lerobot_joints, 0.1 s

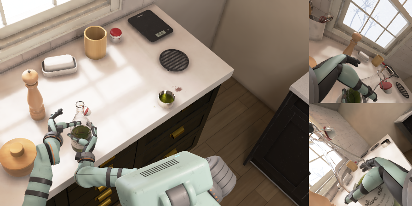R joints 29 6 -45 65 83 99 -18, 564 -146 112, 100 0 3, 0 -100 -3, 78, tips 11 -9 103, 18 82 105, 3 80 106. L joints 44 12 -37 82 -162 43 -93, 564 -103 228, 11 -96 -27, -96 -17 21, 81, tips 13 10 103, 18 -89 104, 3 -90 105. Torso joints 402. Camera -145 293 1376, 39 -48 -79, -66 -74 12
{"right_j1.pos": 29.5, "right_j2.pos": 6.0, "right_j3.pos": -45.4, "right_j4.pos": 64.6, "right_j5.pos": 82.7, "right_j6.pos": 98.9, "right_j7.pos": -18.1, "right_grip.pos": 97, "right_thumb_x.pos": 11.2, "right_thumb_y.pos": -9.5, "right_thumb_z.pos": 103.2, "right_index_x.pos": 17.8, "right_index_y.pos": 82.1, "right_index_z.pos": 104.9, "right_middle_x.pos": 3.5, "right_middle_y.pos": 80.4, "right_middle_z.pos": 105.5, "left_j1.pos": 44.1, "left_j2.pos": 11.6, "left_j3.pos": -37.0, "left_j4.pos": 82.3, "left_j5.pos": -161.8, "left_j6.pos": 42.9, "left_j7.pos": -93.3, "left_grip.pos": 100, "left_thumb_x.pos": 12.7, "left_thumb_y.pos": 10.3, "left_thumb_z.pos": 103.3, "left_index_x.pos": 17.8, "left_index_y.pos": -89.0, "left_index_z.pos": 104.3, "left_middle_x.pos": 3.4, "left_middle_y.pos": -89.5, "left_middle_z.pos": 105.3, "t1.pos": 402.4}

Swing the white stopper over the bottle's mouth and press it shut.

{"right_j1.pos": 29.4, "right_j2.pos": 6.0, "right_j3.pos": -45.3, "right_j4.pos": 64.8, "right_j5.pos": 82.7, "right_j6.pos": 98.9, "right_j7.pos": -18.2, "right_grip.pos": 78, "right_thumb_x.pos": 14.1, "right_thumb_y.pos": 26.6, "right_thumb_z.pos": 106.4, "right_index_x.pos": 17.4, "right_index_y.pos": 58.6, "right_index_z.pos": 105.8, "right_middle_x.pos": 3.8, "right_middle_y.pos": 59.9, "right_middle_z.pos": 102.8, "left_j1.pos": 44.0, "left_j2.pos": 11.6, "left_j3.pos": -37.0, "left_j4.pos": 82.3, "left_j5.pos": -161.8, "left_j6.pos": 43.0, "left_j7.pos": -93.3, "left_grip.pos": 100, "left_thumb_x.pos": 12.7, "left_thumb_y.pos": 10.2, "left_thumb_z.pos": 103.3, "left_index_x.pos": 17.8, "left_index_y.pos": -89.0, "left_index_z.pos": 104.3, "left_middle_x.pos": 3.4, "left_middle_y.pos": -89.4, "left_middle_z.pos": 105.3, "t1.pos": 402.5}
